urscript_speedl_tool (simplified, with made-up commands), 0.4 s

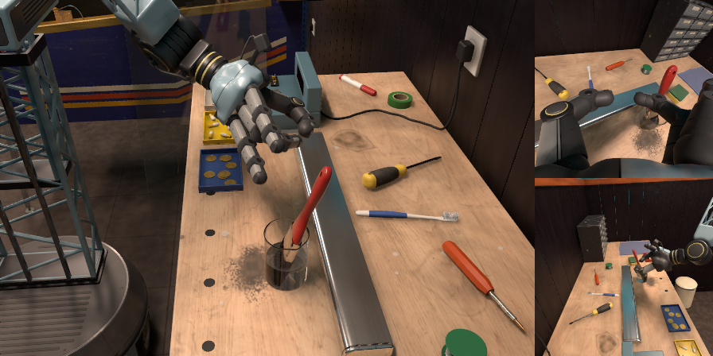R 57 419 685, 79 42 -45, -41 -18 -89, 31, tips 0 -28 158, 30 125 157, 0 26 160, -30 122 159. Camera 610, 0 59 81, 100 1 0

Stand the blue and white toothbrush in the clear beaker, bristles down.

speedl(in_tool([0.024, -0.143, 0.062, 0.16, -0.62, -0.34]), a=5)
rq_move(204)
set_thumb([0.000, 0.000, 0.000])
set_index([0.000, 0.000, 0.000])
set_middle([0.000, 0.000, 0.000])
set_ring([0.000, 0.000, 0.000])
